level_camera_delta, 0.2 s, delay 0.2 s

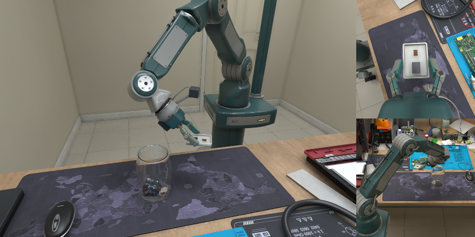R 49 311 521, 71 70 -10, -13 -1 -99, 49. Camera 1232, 0 44 90, 100 0 0

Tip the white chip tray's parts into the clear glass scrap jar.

R403490494499507500492
